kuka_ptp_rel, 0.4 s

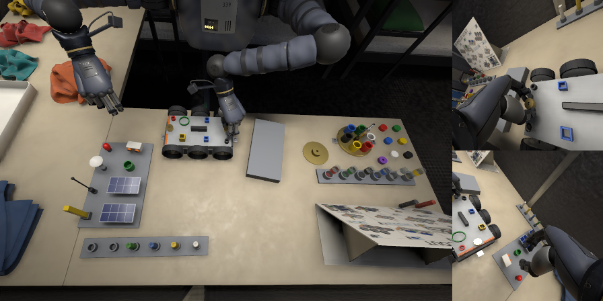R joints 98 77 -81 119 89 -69 19, 481 -291 243, -1 1 -100, 91 42 0, 25, tips 15 27 124, 24 67 125, 6 67 125, -10 40 66, -21 39 59. L joints 102 13 -114 118 64 -93 138, 447 42 80, 0 0 -100, -86 -51 0, 19, tips 16 -29 124, 24 -63 125, 6 -64 124, -10 -40 60, -21 -40 54. Torso joints 700. Base. Camera 883 -7 744, -46 6 -89, 1 100 6

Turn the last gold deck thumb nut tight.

R: PTP_REL {A1 -0.33, A2 0.20, A3 -0.20, A4 0.17, A5 -0.27, A6 0.45, A7 -0.02}
R: GRIP(25.0)
L: PTP_REL {A1 4.12, A2 12.66, A3 -7.12, A4 8.10, A5 -17.14, A6 27.80, A7 -33.88}
L: GRIP(3.9)
L: SET_thumb({thumb_x 0.3, thumb_y -2.5, thumb_z -0.7})
L: SET_index({index_x -1.0, index_y 0.9, index_z 0.0})
L: SET_ring({ring_x 0.1, ring_y -1.6, ring_z -2.8})
L: SET_little({little_x -0.2, little_y -0.3, little_z -1.3})
SET_torso({t1 3.0})
